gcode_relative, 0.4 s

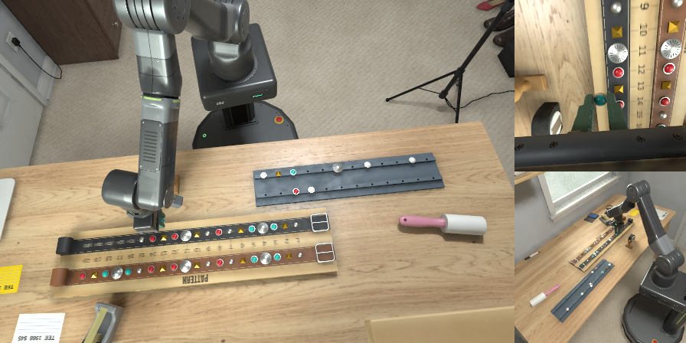R 550 -293 90, 0 0 -100, 99 -12 0, 17. Base. Camera 870 -47 928, -43 5 -90, 21 98 -5

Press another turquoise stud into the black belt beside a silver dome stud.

G91 G1 X14.9 Y-84.8 Z-13.8 A0.0 B0.0 C0.0 S0.2
